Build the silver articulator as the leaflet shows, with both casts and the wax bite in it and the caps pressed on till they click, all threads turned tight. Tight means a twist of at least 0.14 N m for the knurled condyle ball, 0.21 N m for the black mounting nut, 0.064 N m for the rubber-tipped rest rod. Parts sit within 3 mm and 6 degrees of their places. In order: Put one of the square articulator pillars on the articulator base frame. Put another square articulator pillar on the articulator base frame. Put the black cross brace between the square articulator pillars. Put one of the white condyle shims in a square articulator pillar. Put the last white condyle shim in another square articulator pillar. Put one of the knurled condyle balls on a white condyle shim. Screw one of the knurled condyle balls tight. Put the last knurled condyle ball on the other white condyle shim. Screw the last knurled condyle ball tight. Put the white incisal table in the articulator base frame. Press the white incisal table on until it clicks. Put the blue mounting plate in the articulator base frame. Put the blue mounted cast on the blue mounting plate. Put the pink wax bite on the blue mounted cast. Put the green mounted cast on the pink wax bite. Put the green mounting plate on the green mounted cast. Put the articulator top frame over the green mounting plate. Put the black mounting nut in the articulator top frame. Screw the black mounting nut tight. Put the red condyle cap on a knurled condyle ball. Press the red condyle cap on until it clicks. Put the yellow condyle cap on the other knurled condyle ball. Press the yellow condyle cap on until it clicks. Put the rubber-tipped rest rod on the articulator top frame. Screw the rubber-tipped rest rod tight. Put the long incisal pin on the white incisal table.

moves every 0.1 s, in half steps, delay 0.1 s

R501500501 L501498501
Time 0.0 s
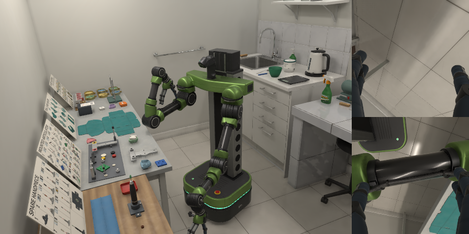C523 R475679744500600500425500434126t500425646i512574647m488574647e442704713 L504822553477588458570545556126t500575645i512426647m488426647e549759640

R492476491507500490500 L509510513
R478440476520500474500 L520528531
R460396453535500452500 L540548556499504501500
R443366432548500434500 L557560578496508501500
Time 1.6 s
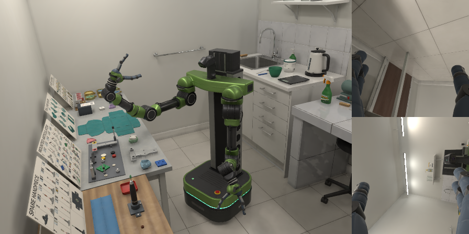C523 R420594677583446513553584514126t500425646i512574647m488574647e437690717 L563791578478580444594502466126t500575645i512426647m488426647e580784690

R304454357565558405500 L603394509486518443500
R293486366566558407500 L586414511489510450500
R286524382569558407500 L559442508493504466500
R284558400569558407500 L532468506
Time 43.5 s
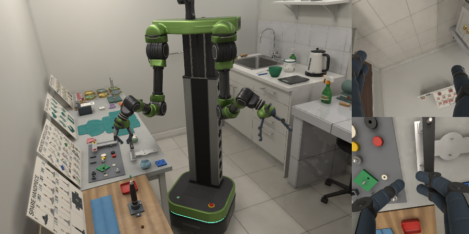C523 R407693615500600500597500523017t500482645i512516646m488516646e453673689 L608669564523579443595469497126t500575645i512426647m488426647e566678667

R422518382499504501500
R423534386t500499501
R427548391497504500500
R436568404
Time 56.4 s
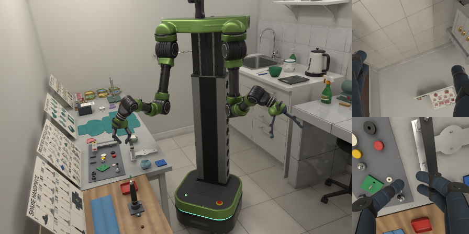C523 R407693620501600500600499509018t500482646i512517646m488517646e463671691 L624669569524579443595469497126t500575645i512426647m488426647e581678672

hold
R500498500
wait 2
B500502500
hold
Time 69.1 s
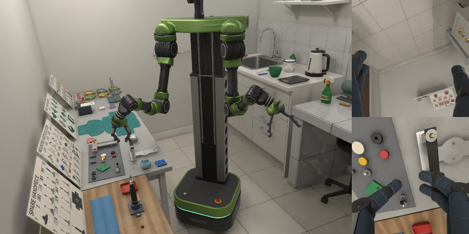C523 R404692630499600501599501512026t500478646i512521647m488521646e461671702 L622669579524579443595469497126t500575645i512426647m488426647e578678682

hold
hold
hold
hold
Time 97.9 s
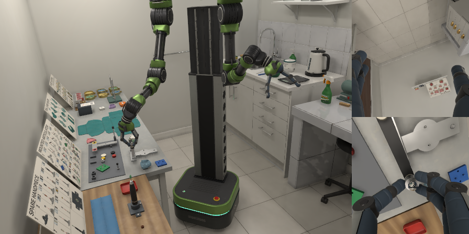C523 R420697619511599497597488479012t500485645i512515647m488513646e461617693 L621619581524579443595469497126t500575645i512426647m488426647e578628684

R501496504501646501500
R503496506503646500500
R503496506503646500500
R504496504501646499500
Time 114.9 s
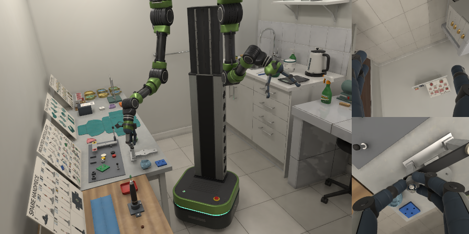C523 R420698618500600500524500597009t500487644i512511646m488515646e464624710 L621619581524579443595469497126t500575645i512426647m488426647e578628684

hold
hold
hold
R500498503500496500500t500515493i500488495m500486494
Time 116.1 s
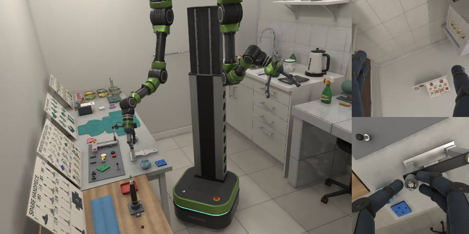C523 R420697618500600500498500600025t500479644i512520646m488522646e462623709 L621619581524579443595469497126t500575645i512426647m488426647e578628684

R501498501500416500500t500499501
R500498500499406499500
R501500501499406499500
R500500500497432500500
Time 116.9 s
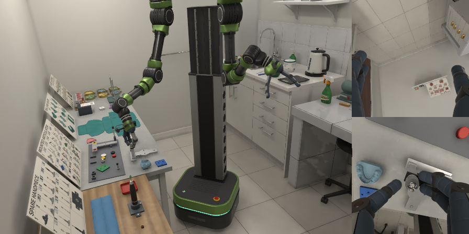C523 R420697618500600499436500577027t500478645i512521646m488521646e455619702 L621619581524579443595469497126t500575645i512426647m488426647e578628684

hold
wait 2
R499502501
hold
hold
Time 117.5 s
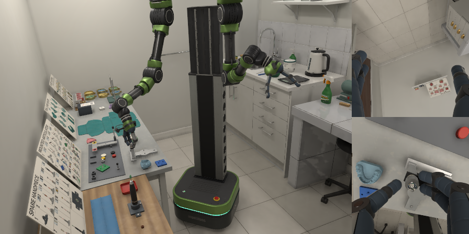C523 R420698618500600500436500577027t500478645i512521646m488521646e455619701 L621619581524579443595469497126t500575645i512426647m488426647e578628684

hold
R500496503
hold
R501496504
hold
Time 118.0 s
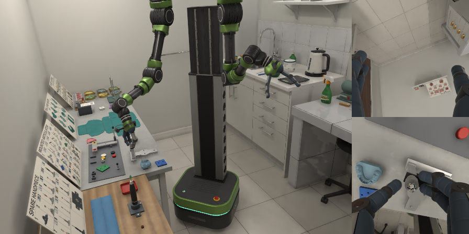C523 R420697618500600500436500577027t500478645i512521646m488521646e455619702 L621619581524579443595469497126t500575645i512426647m488426647e578628684

hold
hold
Rt500504500i500497500m500497500
Rt500505500i500496500m500496500
Rt500505500
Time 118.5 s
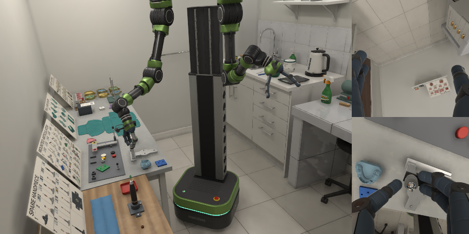C523 R420697618500600500436500577022t500480645i512519646m488520646e455619702 L621619581524579443595469497126t500575645i512426647m488426647e578628684

Rt500505500i500496500m500496500
Rt500505500i500496500m500496500
Rt500500499i500496501m500496501
Rt500499499i500496500m500496500
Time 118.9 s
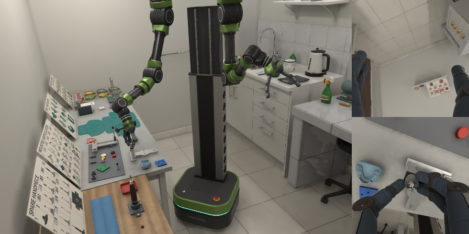C523 R420697618500600500436500577015t500484646i512516647m488516647e455619702 L621619581524579443595469497126t500575645i512426647m488426647e578628684

Rt500507498i500497499m500497499
Rt500519493i500490495m500490495
Rt500528487i500483492m500483492
Rt500528485i500480491m500480491
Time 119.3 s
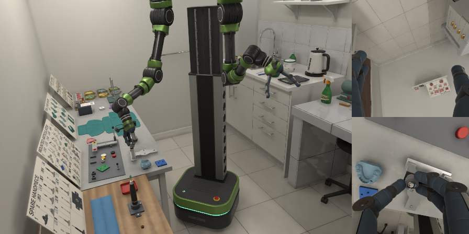C523 R420697618500600499436500577011t500486645i512514646m488515646e455619702 L621619581524579443595469497126t500575645i512426647m488426647e578628684

R500502503501502499500i500479491m500480491
R500506503501508499500t500525486i500479490
R500506503501520499500
R500504503500532500500m500480491
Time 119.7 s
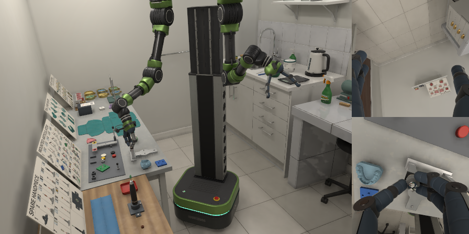C523 R420698618500600500440500580010t500487644i512514646m488514646e455619702 L621619581524579443595469497126t500575645i512426647m488426647e578628684

R500504503500542500500
R500504503500544500500
R501504504500532500500
hold
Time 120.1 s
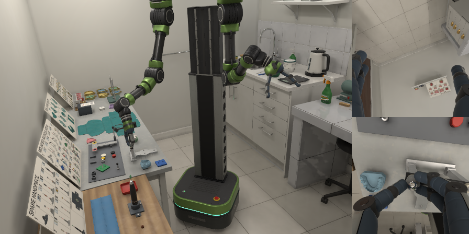C523 R420698618500600500459500591010t500488644i512514646m488514646e457621704 L621619581524579443595469497126t500575645i512426647m488426647e578628684

hold
hold
R500504506500502500500
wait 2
Rt500524488
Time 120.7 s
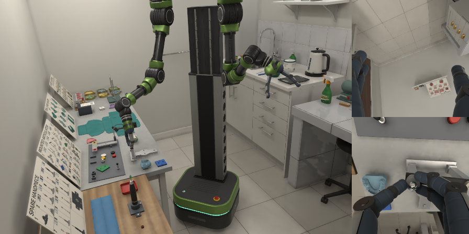C523 R419698617500600500462500592010t500488644i512514646m488514646e458621705 L621619581524579443595469497126t500575645i512426647m488426647e578628684

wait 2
R500504506501504499500
R500504506501512499500
R500504506500522500500
R503504506500530500500
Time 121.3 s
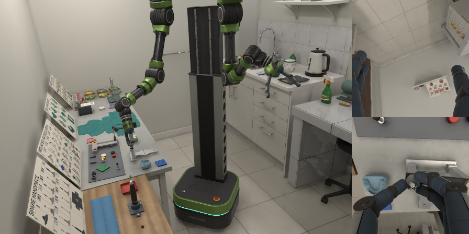C523 R419698617500600500465500594010t500487644i512514646m488514646e458621705 L621619581524579443595469497126t500575645i512426647m488426647e578628684

R503504506500532500500
R501504504500524500500t500524488m500478490
hold
R501502504i500483492
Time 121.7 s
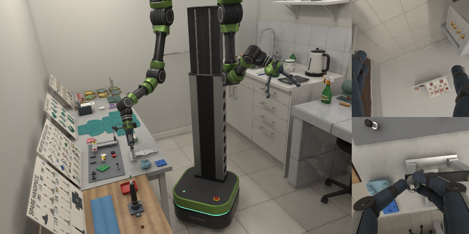C523 R419698618500600500480500598009t500487644i512511645m488515646e460622707 L621619581524579443595469497126t500575645i512426647m488426647e578628684

hold
hold
hold
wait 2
Rt500519491i500487494m500482492
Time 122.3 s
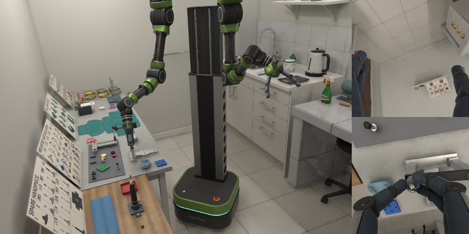C523 R419698618500600500481500598009t500487644i512511645m488515646e460622707 L621619581524579443595469497126t500575645i512426647m488426647e578628684

Rt500506498i500496499m500494498
Rt500499500i500501500m500501500
Rt500498500i500502500m500502500
Rt500497500i500504500m500503500
Rt500497500i500505500m500503500
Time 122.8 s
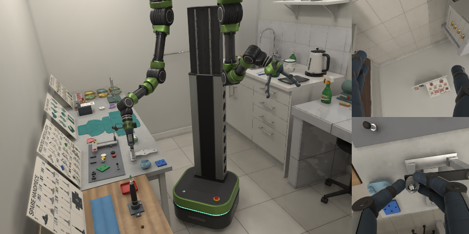C523 R419698618500600500481500598015t500484645i512513645m488518646e460622707 L621619581524579443595469497126t500575645i512426647m488426647e578628684

Rm500503500
Rt500498500m500501500
Rt500498500
Rt500498500i500502501
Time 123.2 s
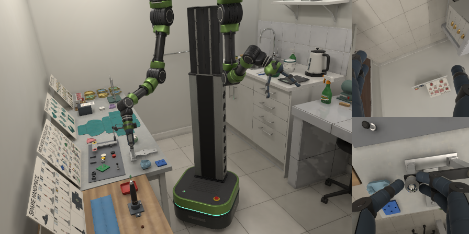C523 R420698618500600500481500598021t500481645i512517645m488520646e460622707 L621619581524579443595469497126t500575645i512426647m488426647e578628684

Rt500498500i500503501
hold
Rt500498500i500502501
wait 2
R500496503500498500500i500501500m500501500
R500492503500488500500
R500492503500454500500
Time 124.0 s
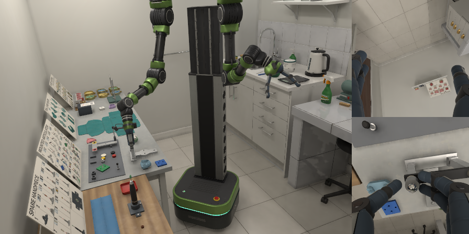C523 R420698618500600500480500598025t500478645i512520646m488521646e460622707 L621619581524579443595469497126t500575645i512426647m488426647e578628684

R501492501500414500500
R501494501500384500500
R501496501499370499500
R501498501500364497500
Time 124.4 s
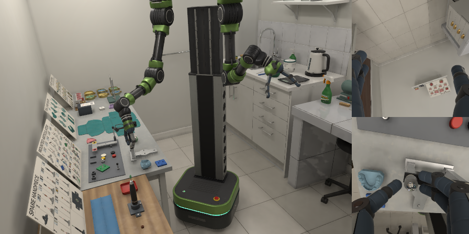C523 R420697618499600501436499577026t500478645i512521646m488521646e454618700 L621619581524579443595469497126t500575645i512426647m488426647e578628684

R503498503500370497500
R503498503500408497500
R503498503500450497500
hold
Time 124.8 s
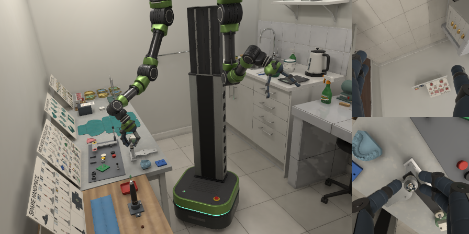C523 R420698618500600500402500521026t500478645i512521646m488521646e447611689 L621619581524579443595469497126t500575645i512426647m488426647e578628684

R501496504
hold
hold
hold
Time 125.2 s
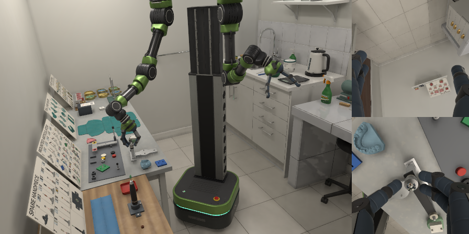C523 R420697618500600500401500517026t500478645i512521646m488521646e447610689 L621619581524579443595469497126t500575645i512426647m488426647e578628684

Rt500504500i500495500m500496500
hold
Rm500496500
Rt500504500i500495500m500496500
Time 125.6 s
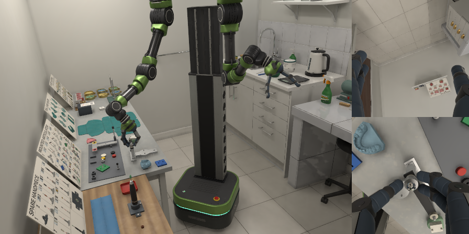C523 R420697618500600500401500517019t500481645i512517646m488518646e447610689 L621619581524579443595469497126t500575645i512426647m488426647e578628684

Ri500495500m500496500
Rt500504500m500496500
Rt500499500i500500499m500495500
Rt500509496i500493497m500493497
Rt500519491i500485494m500486494
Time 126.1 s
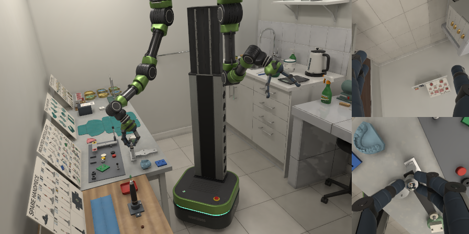C523 R420697618500600500401500517015t500482645i512514646m488515647e447610689 L621619581524579443595469497126t500575645i512426647m488426647e578628684

Rt500522490i500484494m500485493
R501500501500502500500t500518492i500486495m500487494
R501504501501506501500
R503506503501512501500i500486494m500486494
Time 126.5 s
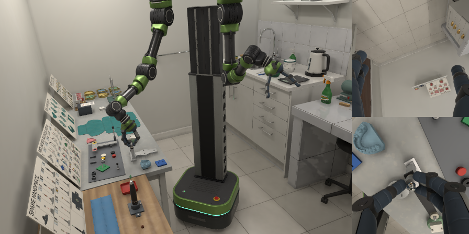C523 R420698618500600500402500518011t500485644i512512646m488514646e447610689 L621619581524579443595469497126t500575645i512426647m488426647e578628684

R501504504500520500500
R501504504500526500500t500519491i500484493m500484493
R500504503500528500500t500522489i500482492m500482492
R500504503500524500500t500524488i500481491m500480491
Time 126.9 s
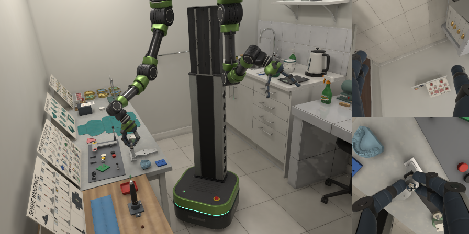C523 R420698618500600500404500529010t500486644i512512646m488514646e448612691 L621619581524579443595469497126t500575645i512426647m488426647e578628684

hold
R501504504500508500500
hold
hold
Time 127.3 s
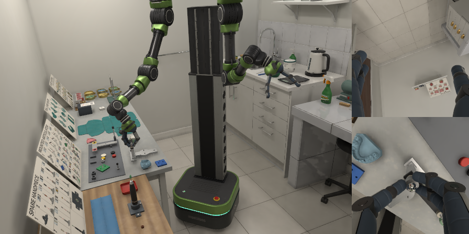C523 R420698618500600500407500537010t500486644i512512645m488514646e449613692 L621619581524579443595469497126t500575645i512426647m488426647e578628684

hold
R501502504500510500500
R501502504500518500500
R501502504500518500500
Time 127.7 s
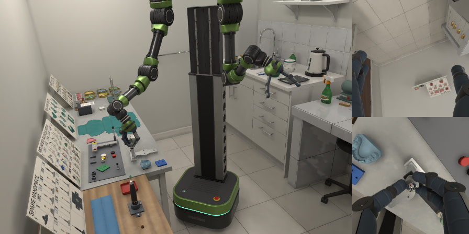C523 R420698618500600501408499539010t500486644i512512645m488514646e449613693 L621619581524579443595469497126t500575645i512426647m488426647e578628684

hold
hold
hold
R500498503500500500500
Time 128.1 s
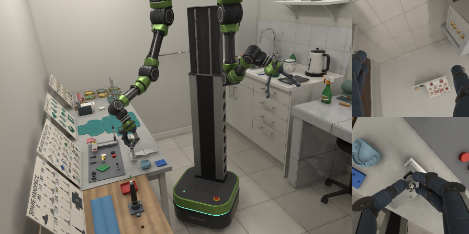C523 R420698618499600501410499544010t500486644i512512645m488514646e450614694 L621619581524579443595469497126t500575645i512426647m488426647e578628684

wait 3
R500498503500500500500
hold
hold
Rt500523488m500479490
Rt500522489i500482492m500480491
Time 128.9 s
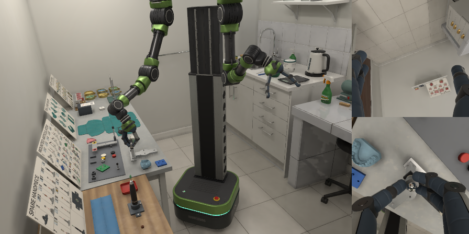C523 R420698618499600501410499543010t500486644i512512645m488514646e450614694 L621619581524579443595469497126t500575645i512426647m488426647e578628684

Rt500511496i500491497m500490497
Rt500499500i500500501m500500501
Rt500498500i500502500m500502500
Rt500498500i500503500m500503500
Rt500498499i500504499m500503499
